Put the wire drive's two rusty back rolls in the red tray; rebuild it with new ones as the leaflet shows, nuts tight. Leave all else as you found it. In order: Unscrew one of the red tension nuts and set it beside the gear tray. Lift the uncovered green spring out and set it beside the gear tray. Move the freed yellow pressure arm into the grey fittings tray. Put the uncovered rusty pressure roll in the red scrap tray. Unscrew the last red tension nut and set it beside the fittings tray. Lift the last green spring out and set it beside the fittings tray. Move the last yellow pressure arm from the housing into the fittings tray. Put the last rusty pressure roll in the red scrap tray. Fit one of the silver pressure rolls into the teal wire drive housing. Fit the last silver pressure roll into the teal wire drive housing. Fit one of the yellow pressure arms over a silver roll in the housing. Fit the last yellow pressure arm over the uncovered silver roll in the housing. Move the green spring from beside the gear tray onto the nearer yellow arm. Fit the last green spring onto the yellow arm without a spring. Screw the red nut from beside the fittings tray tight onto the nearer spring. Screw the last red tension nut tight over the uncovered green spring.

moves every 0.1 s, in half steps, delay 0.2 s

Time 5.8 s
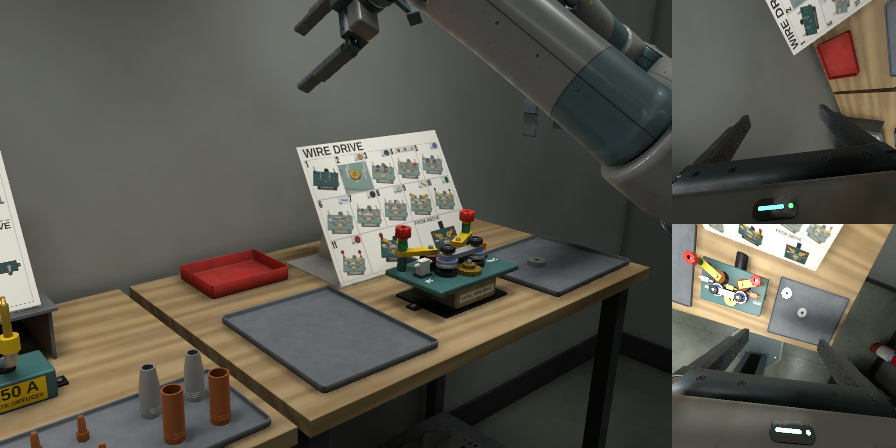C517 R603550571500600500565500576128e666521612 L484515554436557551500567426128e522479434

L534478562484582573500e487512477
L529474580500578564500e467538490
L527472589513572553500e454560501
L525476583521566547500e446574505
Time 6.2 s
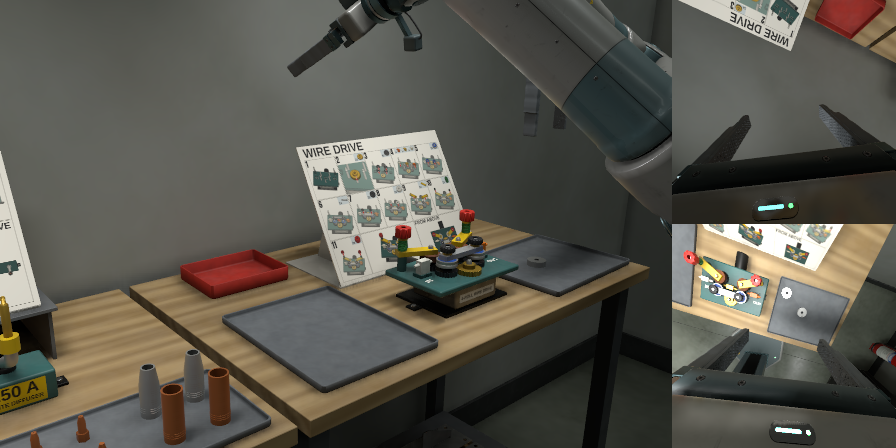C517 R603550571500600500565500576128e666521612 L489512561443542570442540429128e524476428

L528486570523562543500e444584507
L537498554518562541500e444588505
L546510537515564543500e448588503
L557522521511564549500e452586499
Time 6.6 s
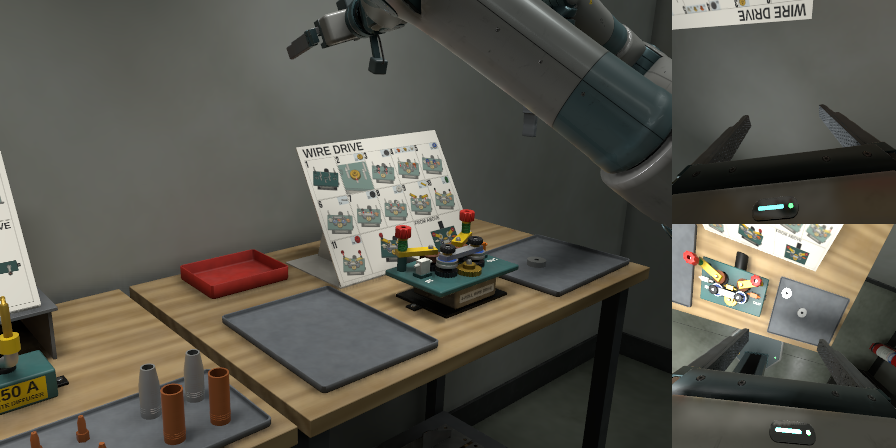C517 R603550571500600500565500576128e666521612 L494508575465522591411522461128e517485428

L568528502507566556500
L579534485503566560500
L586534471502566562500
L588540461500566564500
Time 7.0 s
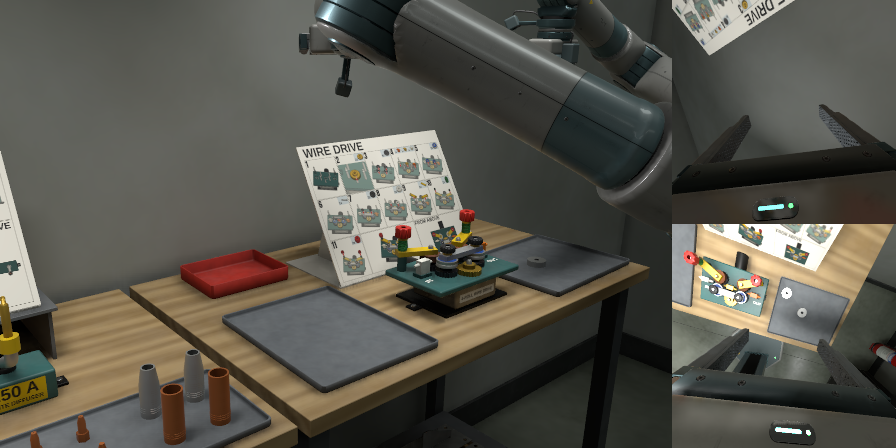C517 R603550571500600500565500576128e666520612 L503511580496511599400497496128e510497428

L584544457496564564500e484540503
L576552456494560564500e489532513
L566560456488558561500e493524522
L552566459483554559500e496518534
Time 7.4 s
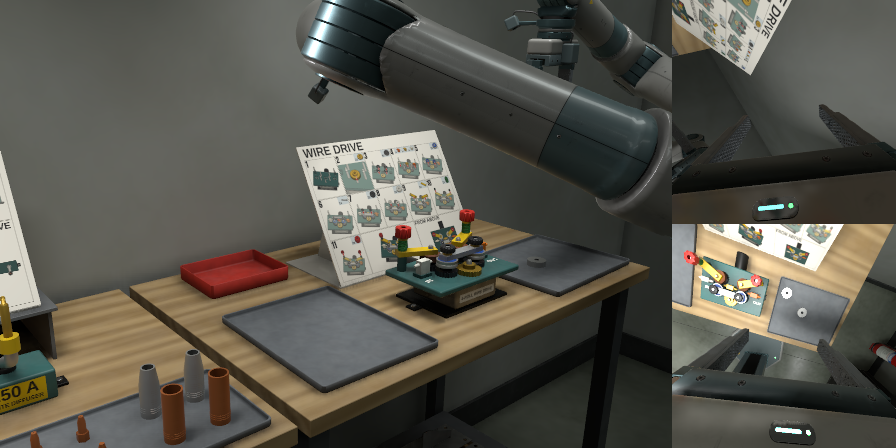C517 R603550571500600500565500576128e666520612 L517517575528515595413462532128e506504426

L536570460479550557500e500510538
L518576459475544556500e502506542
L501576456471538554500e503506546
L485578455467534552500e505508546
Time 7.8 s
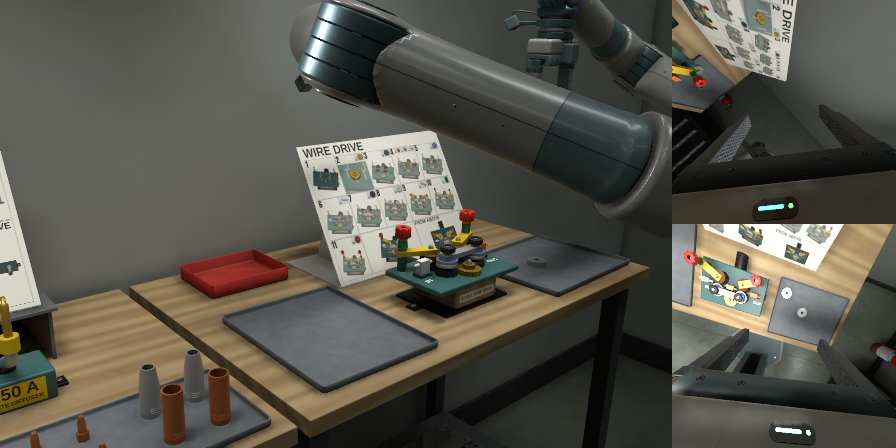C517 R603550571500600500565500576128e666520612 L526528568547536581445441559128e505507429

L469574452467528550500e505506544
L457568450465524548500e507506544
L447562447464520544500e506506542
L441554445464516542500e506504540
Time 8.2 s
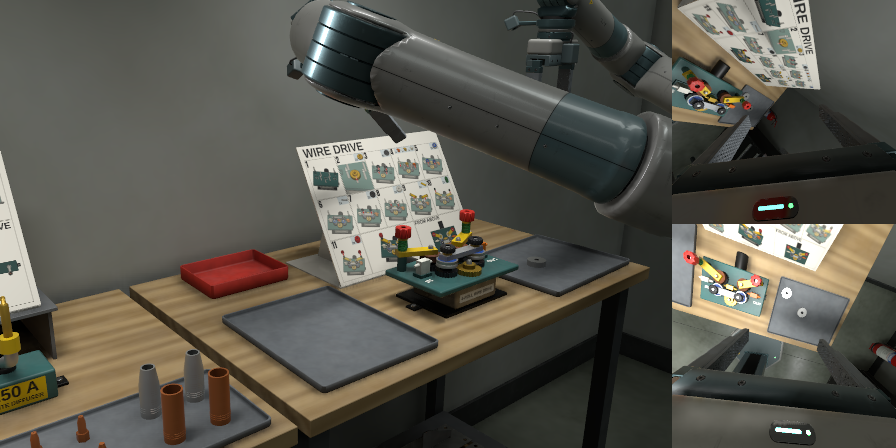C517 R603550571500600500565500576128e666521612 L524541561548562562477440577128e506508435

L437548446464512538500e506506540
L433538446464508536500e506506538
L435532446466506534500e506506538
L437524446466504532500e508504534
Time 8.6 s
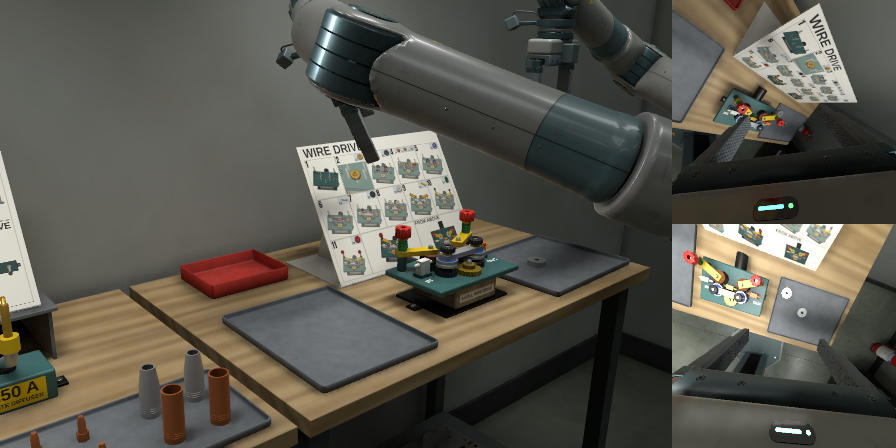C517 R603550571500600500565500576128e666520612 L515551553535583544499454589128e507509440

L439518447468502528500e508506532
L443510449469500526500e508504532
L447506453473498524500e506506528
L453504455475496519500e505506526
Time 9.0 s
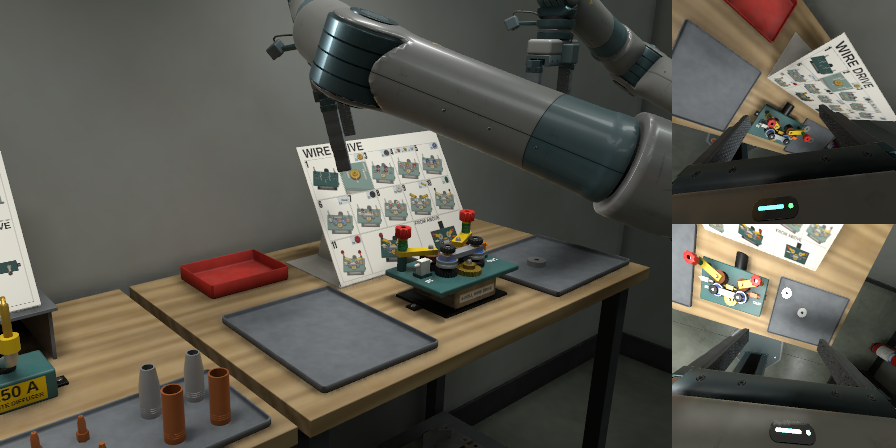C517 R603550571500600500565500576128e666520612 L503556543519595524509474596128e508510446

L460500458477496517500e505506524
L464498462479496515500e505506522
L470496468483498513500e505506520
L476496471487498511500e503506518
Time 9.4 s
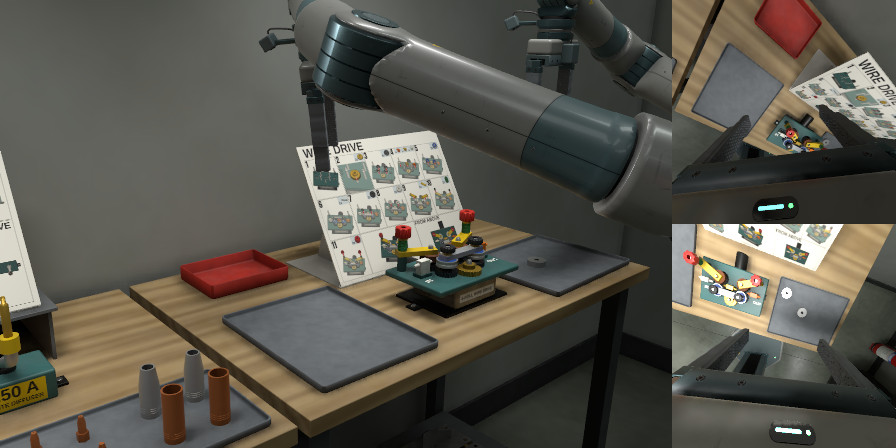C517 R603550571500600500565500576128e666521612 L495557537509599512509488599128e508510448

L481496477488498509500e505502516
L485496481490498507500e503506516
L491496486e503504512
L495498490496498502500
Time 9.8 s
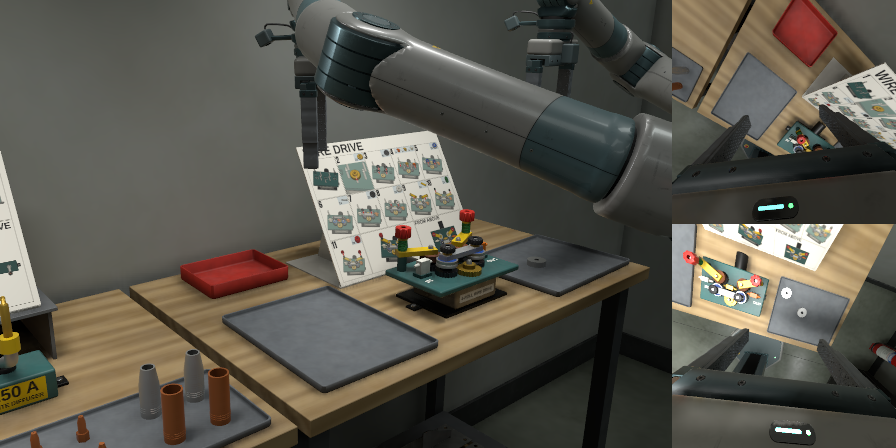C517 R603550571500600500565500576128e666521612 L491557532502600503509497600128e509510450

hold
hold
L502498498
hold
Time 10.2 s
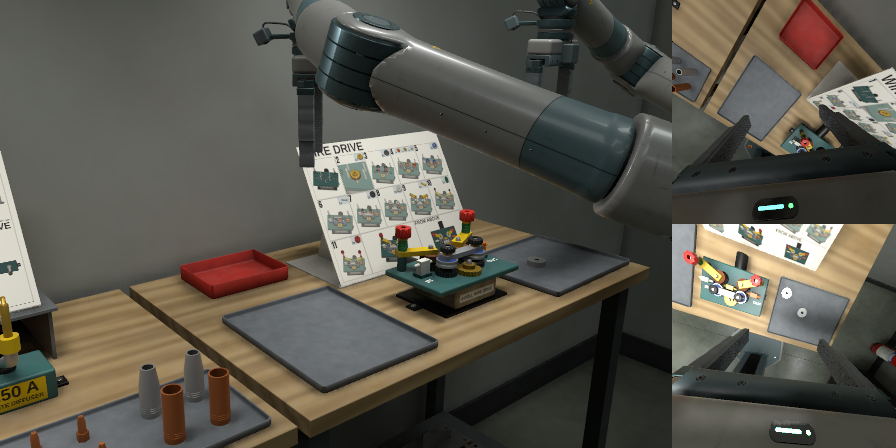C517 R603550571500600500565500576128e666521612 L489556531501600500507500600128e509511450

hold
hold
hold
L504498496
L504496496
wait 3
B500500499
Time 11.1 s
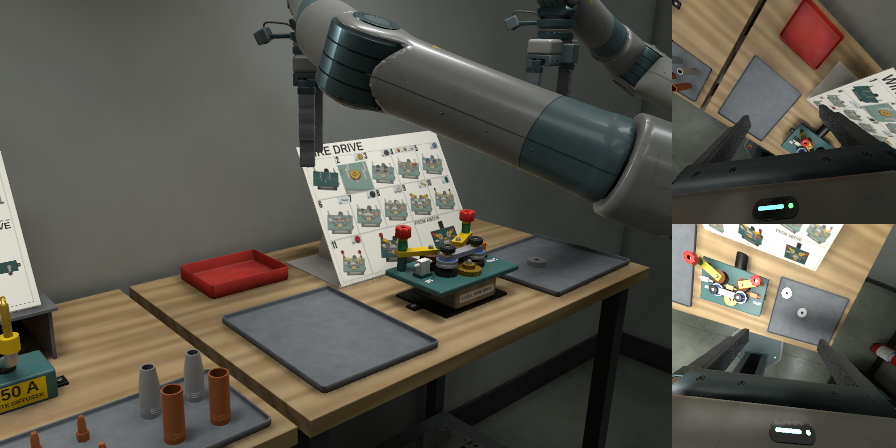C517 R603550571500600500565500576128e666521612 L489556531500600500507500600128e509510450

B501502490
B501506475
B502511459
B503513446
B504515437
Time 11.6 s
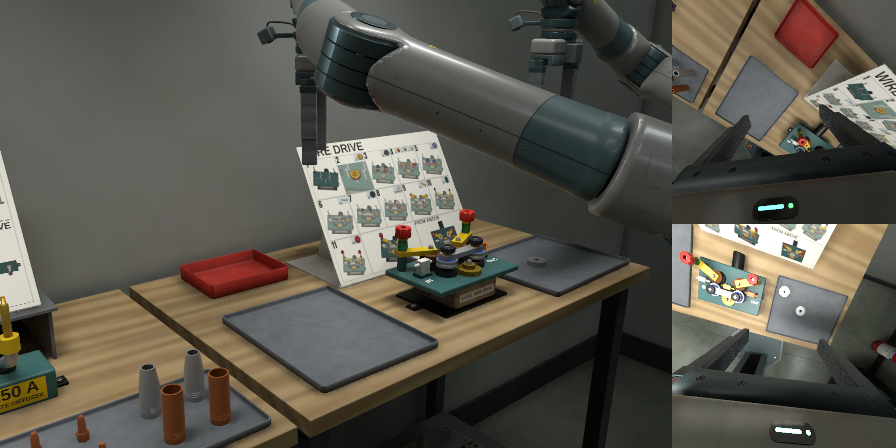C517 R606550572500600500568500573128e670521611 L491556536501600500511500599128e508510455

B504516434
B504516434
B504514440
L502498496 B503512450
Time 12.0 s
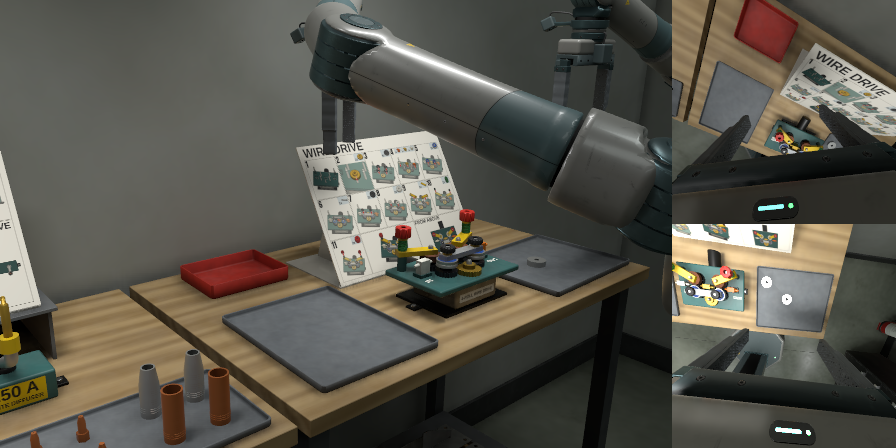C517 R623550576500600500580500560128e693521602 L504556561501600500529500596128e505510478

B502509464
B501505479
hold
hold
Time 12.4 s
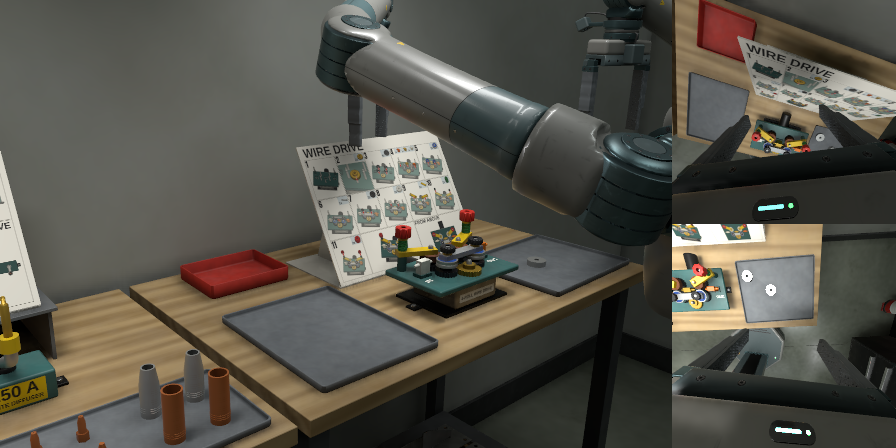C517 R638550577500600500589500546128e713521591 L518556581500600499544500590128e507510500

hold
hold
R522498501e526494493 L523512491500522500485
R546498505e557486483 L551526485500546500461
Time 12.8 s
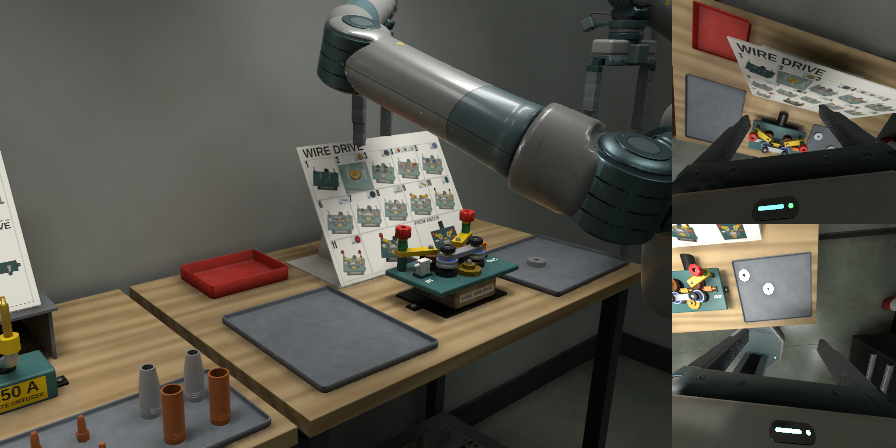C517 R639550577500600500589500546128e713521591 L519556581500600500544500590128e507510500

R585498513e604476464 L585544477500576500500
R615498517e635474446 L607554472502596500476
R638498522e652474429 L618562469502608500500
R640498522e644482424 L622568467500612500488
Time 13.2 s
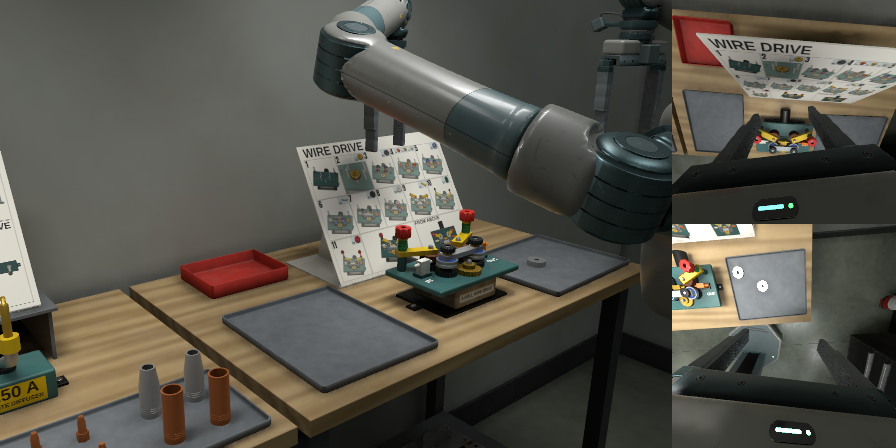C517 R647550578500600500589500546128e721518589 L527561579500600500567500574075e506512499

R619498517e620488429 L622572469500614500500
R591498513e585494445 L618574469498614498500
R553498509e548498467 L614578469498612498500
R524498503 L606580470498608498500
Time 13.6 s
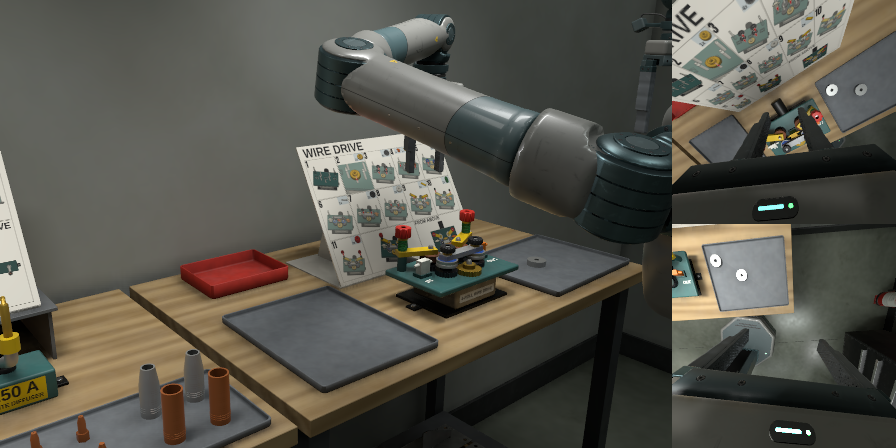C517 R669550582499600500589501546128e745515577 L547572574499600500598501519052e505518501

L587578475500592498500
L561572480500572498500
L533562488500544498500
L516550491
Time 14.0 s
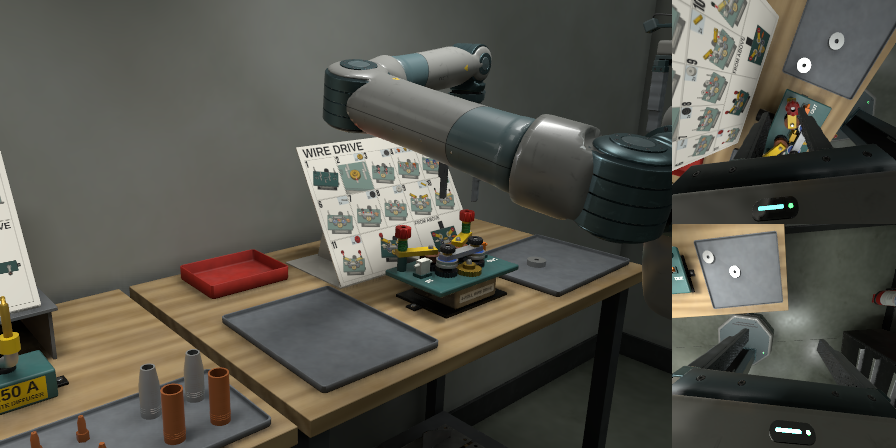C517 R674550583500600500589500546128e751514572 L564586570499600500592501462052e508526507

L504530496
hold
hold
L500500496
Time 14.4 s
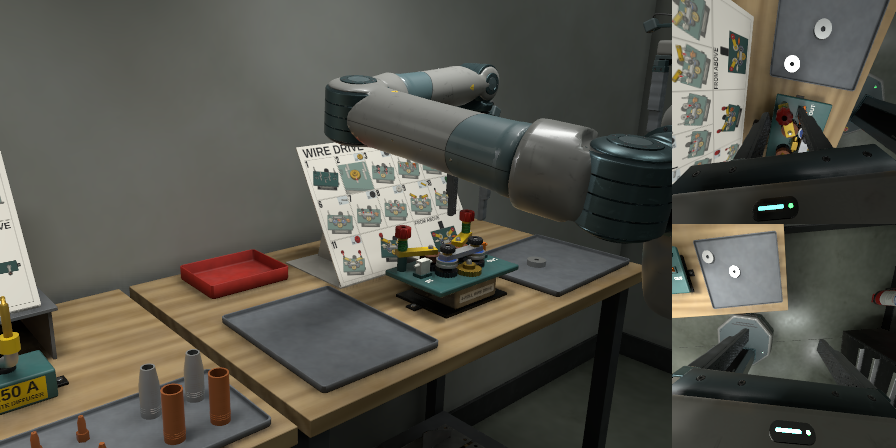C517 R674550583500600500589500546128e751514572 L567593570500600500586500449052e508532509

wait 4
R500496494 L498498498
hold
hold
hold
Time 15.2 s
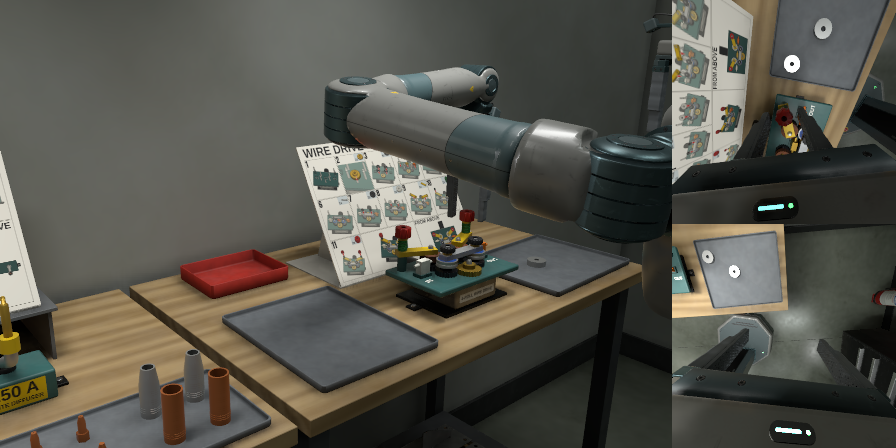C517 R674550583500600500589500546128e751514572 L567594569500600500586500449052e508533508

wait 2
L502498498500500500460
L502498498500500500460
L502498498500500500465
hold
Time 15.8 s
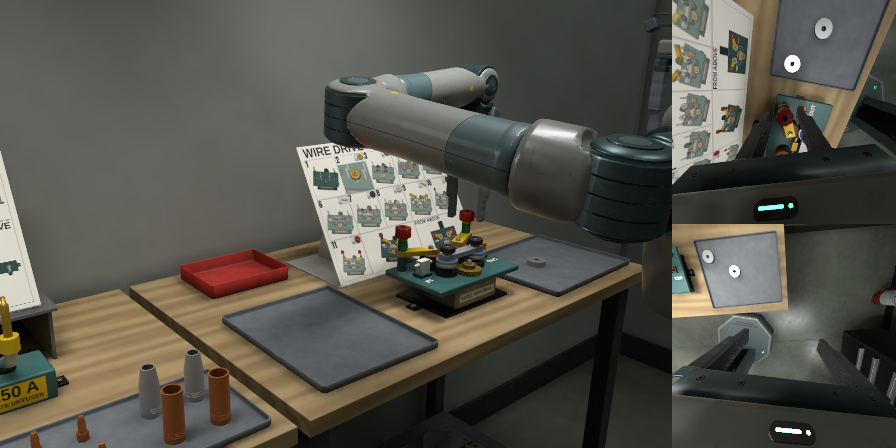C517 R674550583500600500589500546128e751514572 L567594570500600500586500449035e508533508

L500498498502494500500
L498498498502456500500
L498498498502412500500e500490498
L498498498500378500500
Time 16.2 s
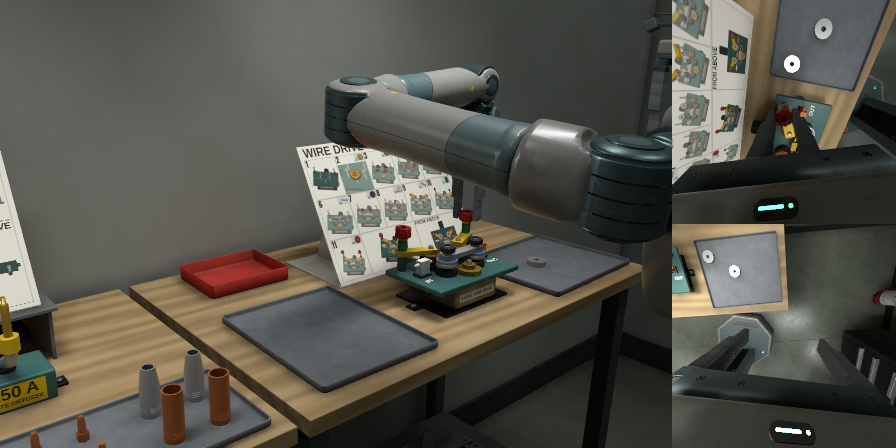C517 R674550583500600500589500546128e751514572 L567594569500600500587500451030e508533509

L498498498500364500500
L498498498500360500500
L498498498500360500500e502486500
L498498498500360500500
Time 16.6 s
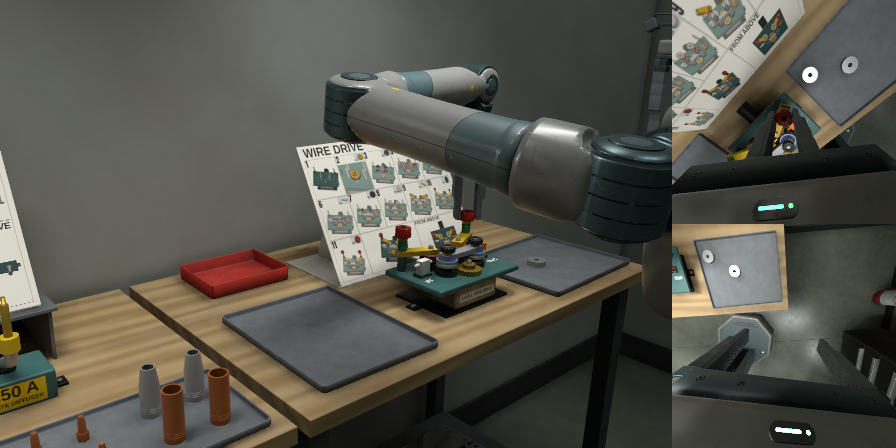C517 R674550583500600500589500546128e751514572 L567594569500600500599500515030e508531508

L498498498500360500500
L498498498500358500500e504482500
L498498498500358500500
L498498498498358500500
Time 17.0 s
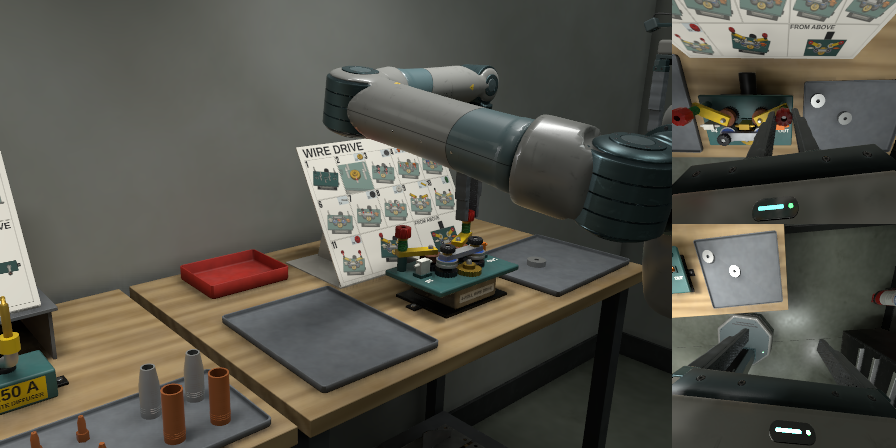C517 R674550583500600500589500546128e751514572 L567594569500600500559500581030e508529508

R498496498 L498498498498358500500
L498498498498358500500e506482502
L498500498498358500500
L498500498498358500500
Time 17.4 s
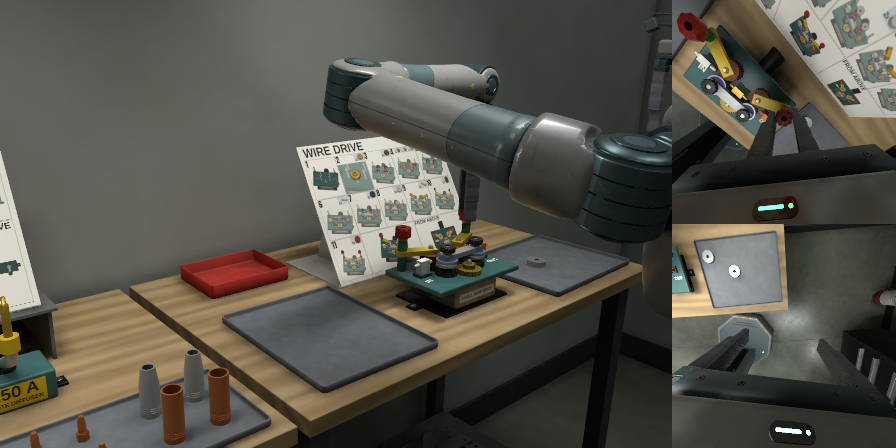C517 R674550583500600500589500546128e751514572 L567594569500600500482500598030e508526507

L498500498498358500500e508474500
L498500498500358500500
L498500498500358500500
L498500498500358500500
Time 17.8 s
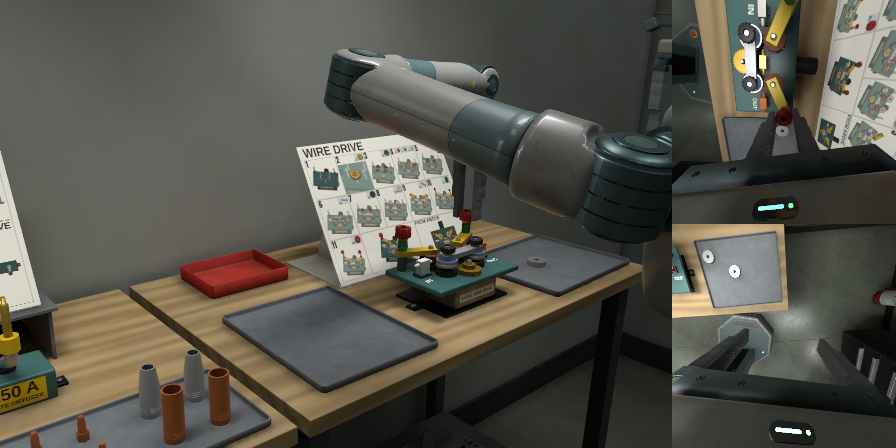C517 R674549583500600500589500546128e751514572 L567594570500600500417500555030e509522507

L498500498500360500500
L500500498500360500500
L500500498500358500500
L500500498500358500500e510472499
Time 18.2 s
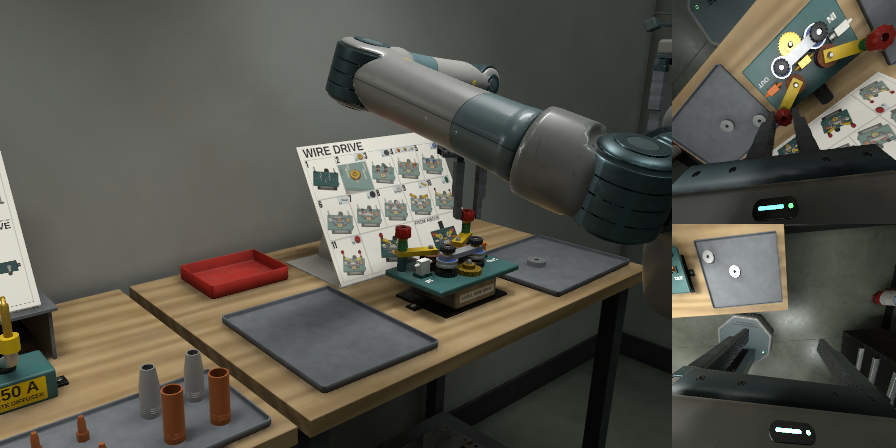C517 R674549583500600500589500546128e751514572 L567594570500600500402500479030e510518507

L500500498500358500500
L500500498500360500500
L500500498500358500500
L500500498500358500500
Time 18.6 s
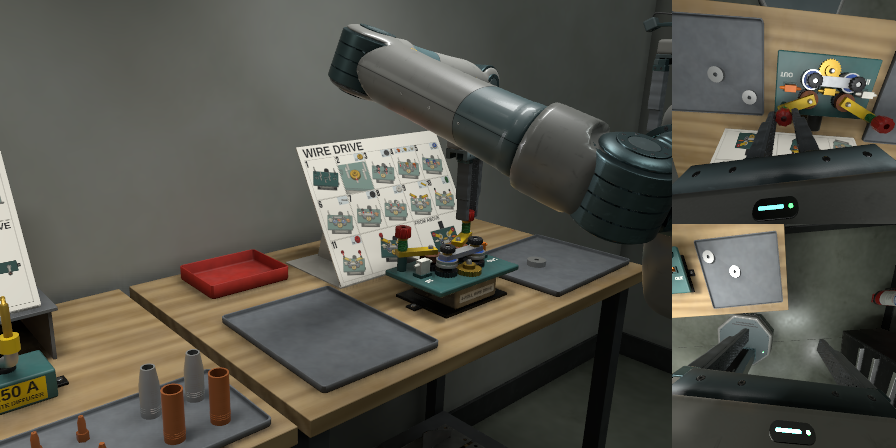C517 R674549583500600500589500546128e751514572 L567594569500600500448500415030e511513506

L500500498500364500500e514470499
L500500498500392500500
L500500498500426500515
L500500498500460500511
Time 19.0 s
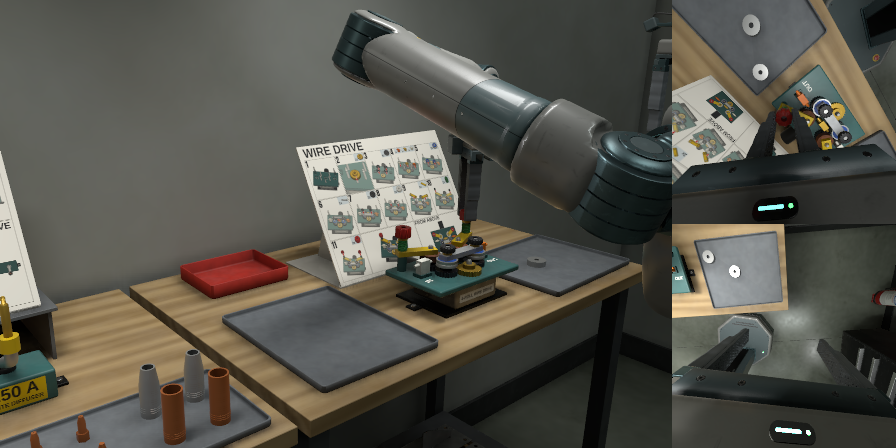C517 R674549583500600500589500546128e751514572 L567594569500600500523500403030e513509506

hold
hold
L500498496500506500500
L500498496500546500500
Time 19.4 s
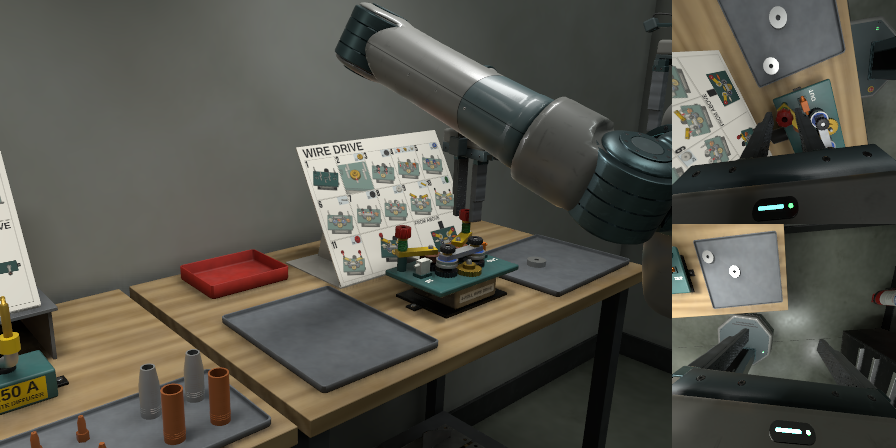C517 R674550583500600500589500546128e751514572 L567594570500600500546500411041e514506506

L498498496500592500500
L498498498502626500500
L498498498502640500500
L500500498500644500500
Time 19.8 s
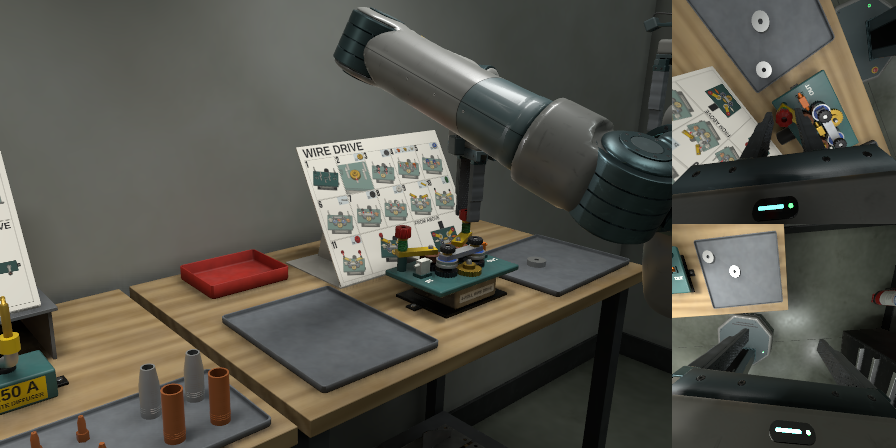C517 R674549583500600500589500546128e751514572 L567594570500600500508500400041e513509506

L500498496500646500500e490534505
L500500496500646500500
L500498498500646498500
L498498498500646500500e494526504
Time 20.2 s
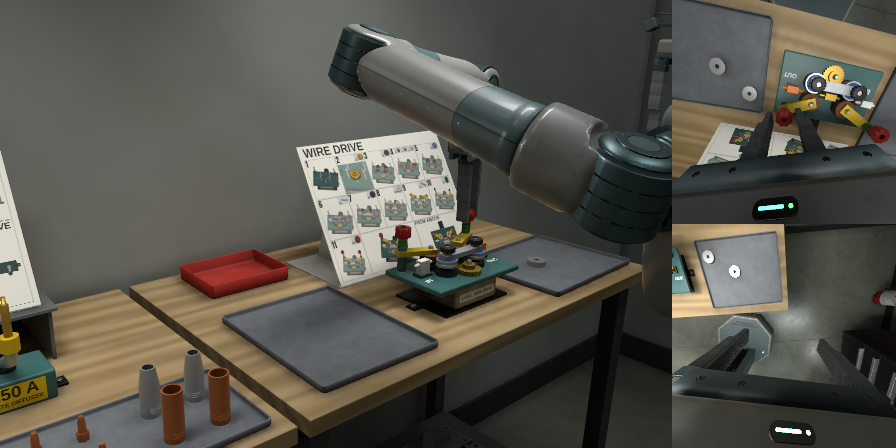C517 R674549583500600500589500546128e751514572 L567594570500600500440500420041e511514506

L498498498500648500500
L500498496502648500500
R500498496 L500500496500648500500
L500498498500646500500
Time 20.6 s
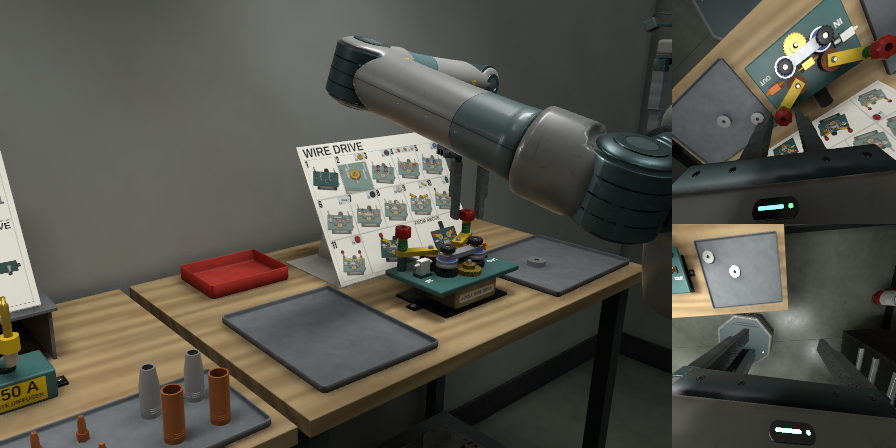C517 R674549583500600500589500546128e751514572 L567594570500600500400500490041e510518507

L498500498500646500500e496524504
L500500498500646498500
L498498496500646498500
L500498496500648500500
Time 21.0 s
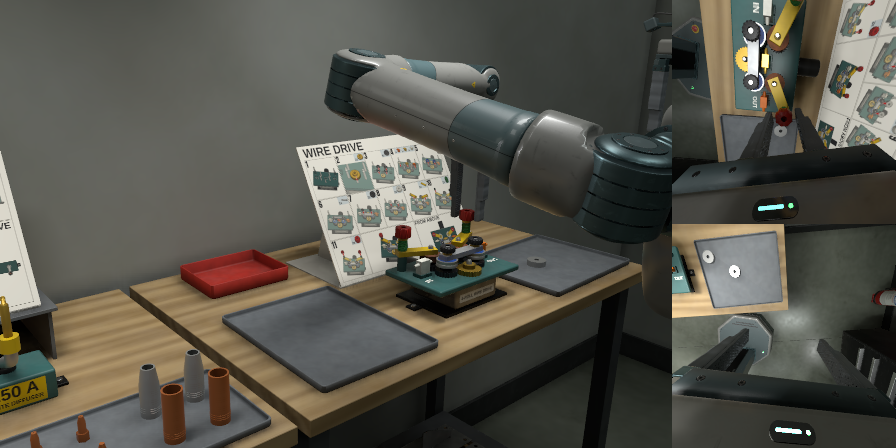C517 R674549583500600500589500546128e751514572 L567594570500600500426500567041e509522507

L498498496500648500500e498522504
L500498498500648500500
L500500498500646500500
L500500498500646500500e500516504
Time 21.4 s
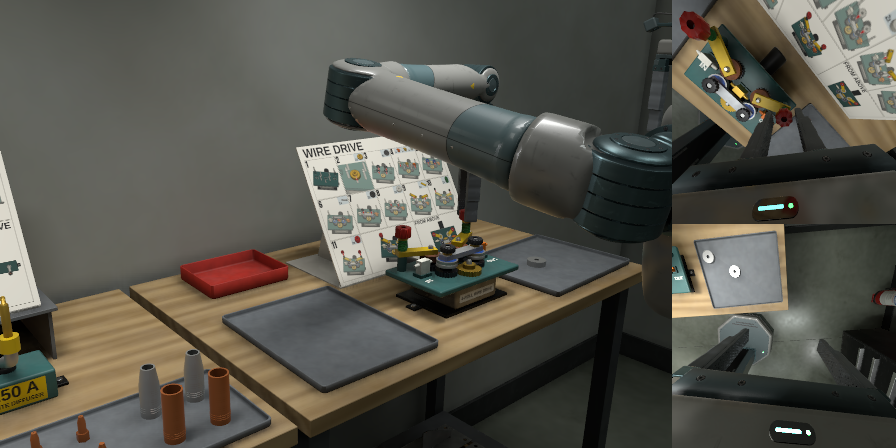C517 R674549583500600500589500546128e751514572 L567594569500600500501500600041e508526508

L498498498500646500500
L500498496500646500500
L500498496500646500500
L500498496500648500500
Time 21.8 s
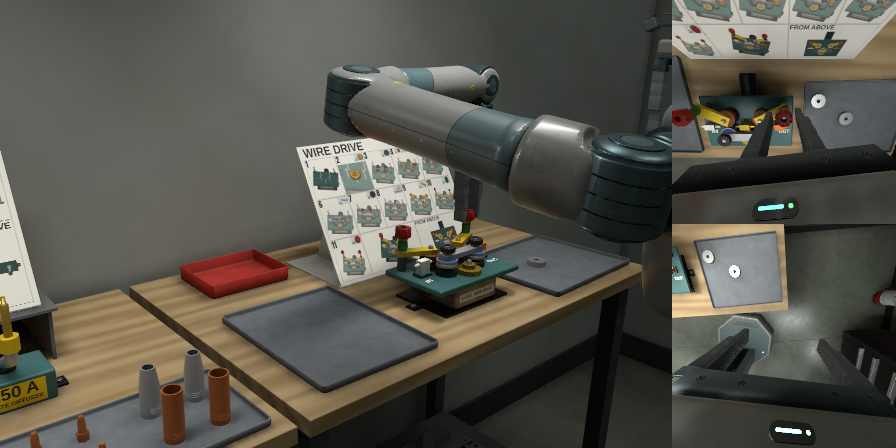C517 R674549583500600500589500546128e751514572 L567594570500600500574500567041e508528508

L498498498500648500500
L498498498500648498500e500512502
L500500498500640500500
L500498496500600500500
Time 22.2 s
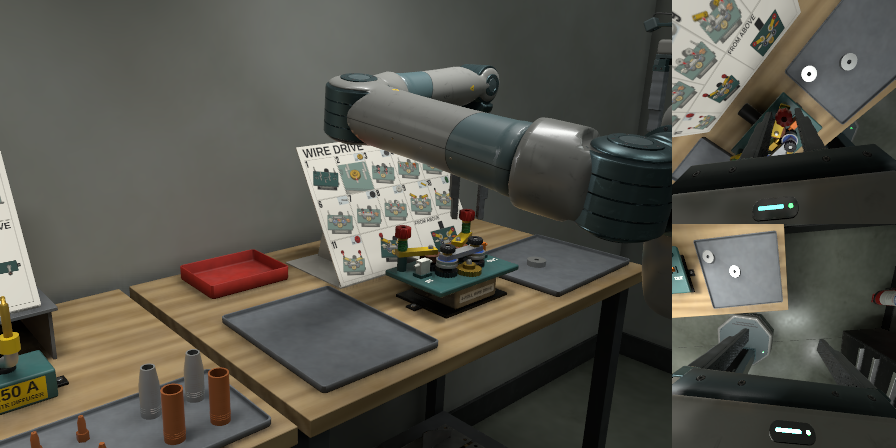C517 R674549583500600500589500546128e751514572 L567594570500600500599500489041e508532508

L500498496502556500500
hold
hold
hold
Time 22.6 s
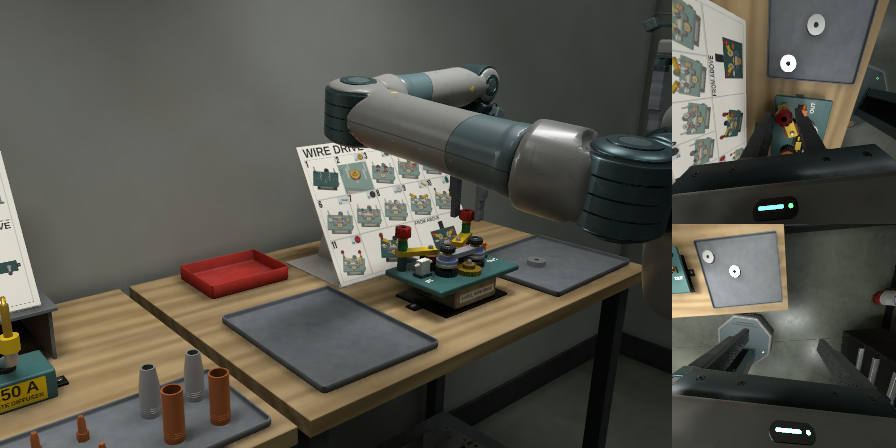C517 R674549583500600500589500546128e751514572 L567594569500600500580500440041e508533509

hold
L500498498500500500460
hold
hold
hold
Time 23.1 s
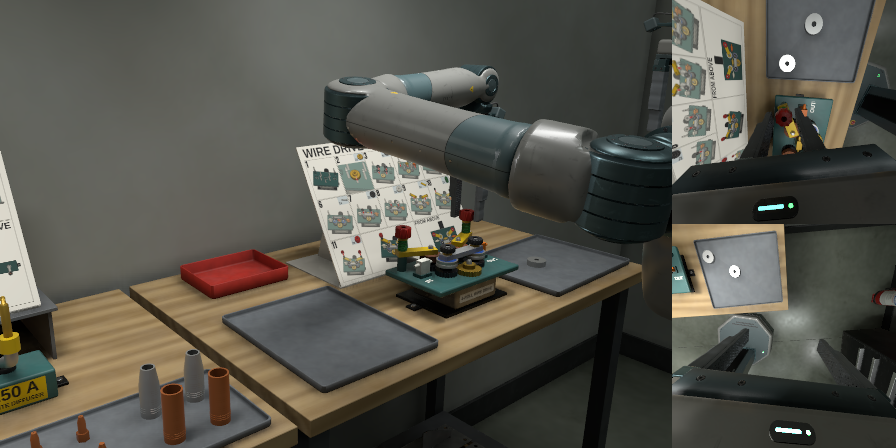C517 R674549583500600500589500546128e751514572 L567594569500600500579500439032e508533508

L500498498500474500500
L500498498500432500500
L500498498500392500500
L498498498500368500500
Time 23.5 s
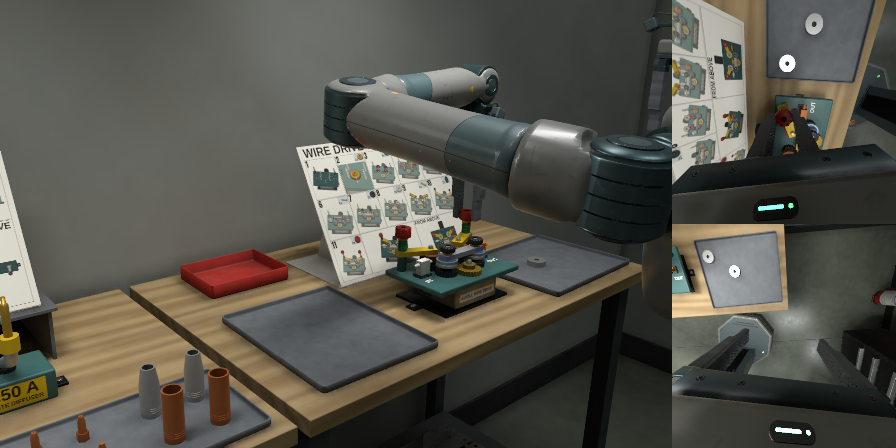C517 R674549583500600500589500546128e751514572 L567594569500600500581500441030e508533508

L498498498500360500500e502486500
L498498498500356500500
L498498498500356500500
L498498498498354500500
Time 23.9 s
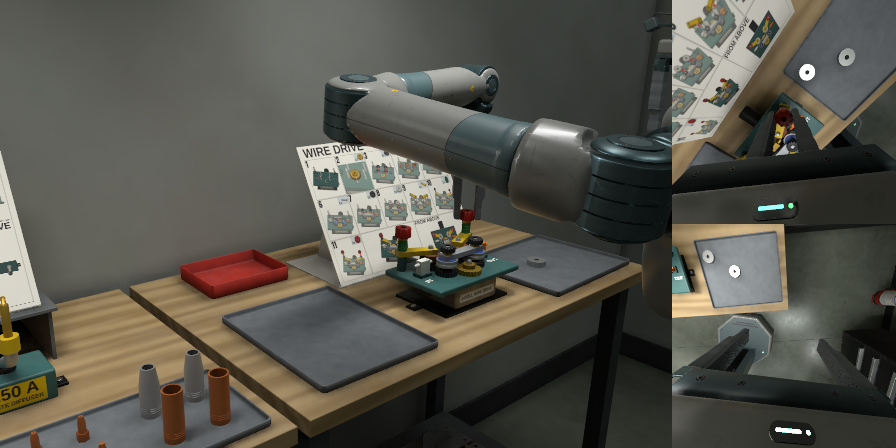C517 R674549583500600500589500546128e751514572 L567594569500600500600500504030e508531508

L498498498498356500500e506480502
L498498498498356500500
L498498498500356500500
L498498498500354500500
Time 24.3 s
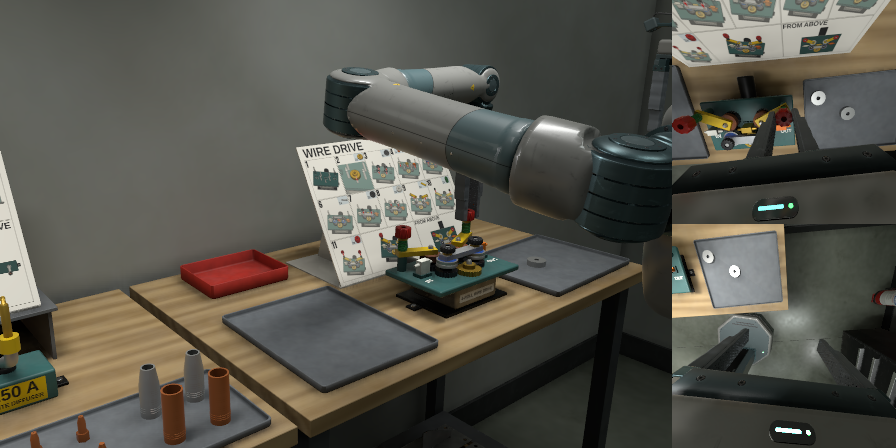C517 R674549583500600500589500546128e751514572 L567594569500600500566500576030e508529508

L498498498500354500500
L498500498500354498500
L498500498500356498500e506478500
L498500498500356498500
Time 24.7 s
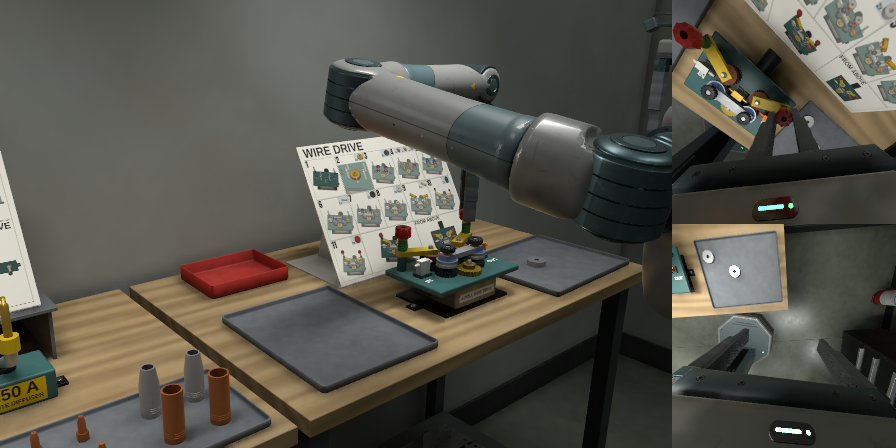C517 R674549583500600500589500546128e751514572 L567594569500600500489500599030e508526507

L498500498500356498500
L498500498500356498500
L498500498500356498500
L500500498500354498500
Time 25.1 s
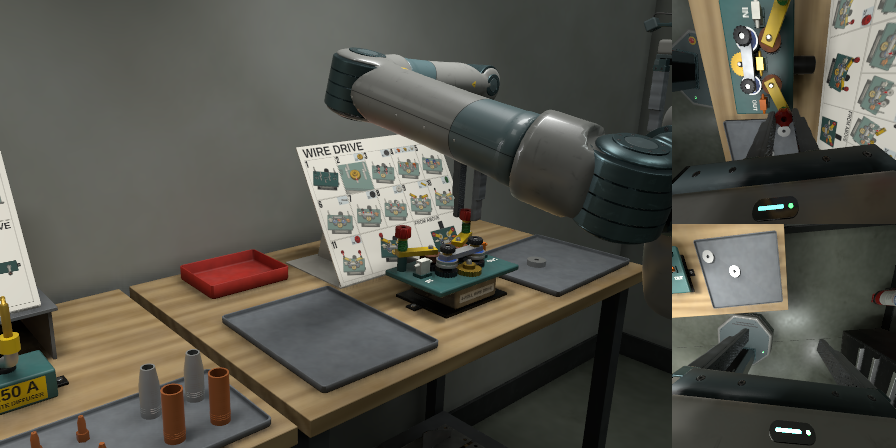C517 R674549583500600500589500546128e751514572 L567594570500600500420500560030e509522507

L500500498500354498500e506476498
L500500498500354498500
L500500498500356498500
L500500498500356500500
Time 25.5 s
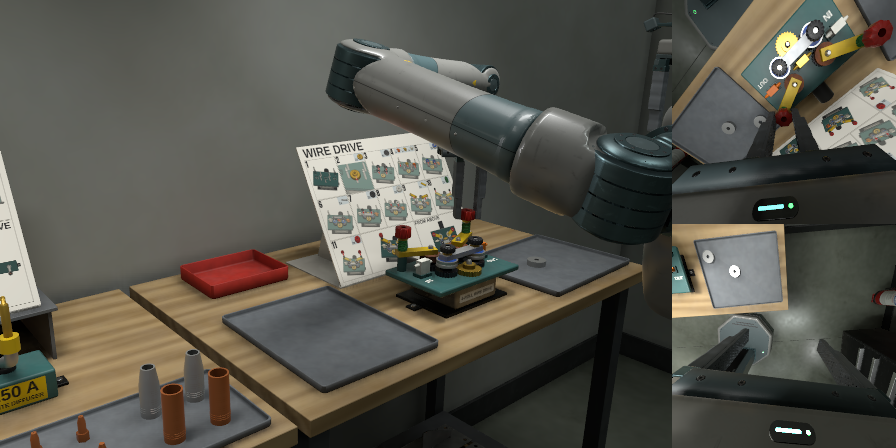C517 R674549583500600500589500546128e751514572 L567594570500600500402500482030e510518507

L500500498500356500500
L500500498500356500500
L500500498500356500500e512470497
L500500498500356500500
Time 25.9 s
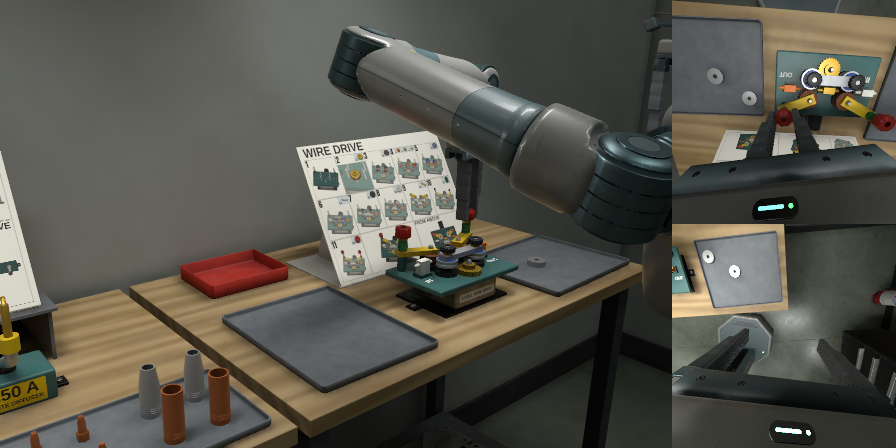C517 R674549583500600500589500546128e751514572 L567594569500600500446500416030e511514506

L500500498500374500500
L500500498500406500500
L500500498500444500514
L500500498500472500511
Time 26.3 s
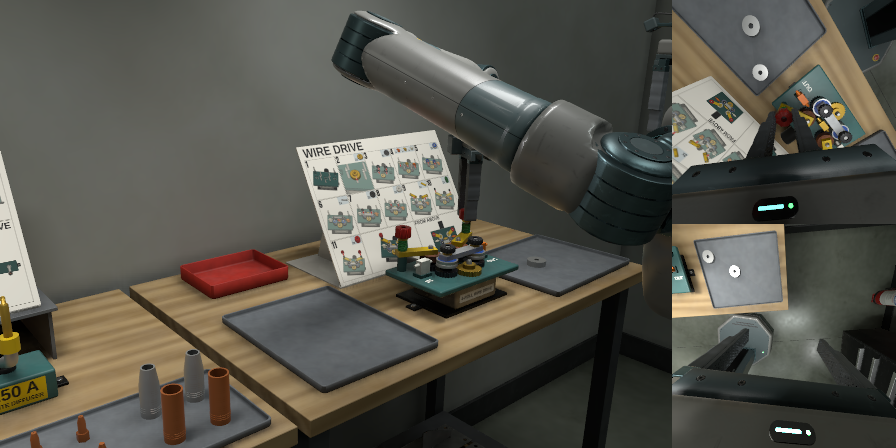C517 R674549583500600500589500546128e751514572 L567594569500600500523500403030e513508506

hold
hold
L500498496500524500500
L500498496500570500500
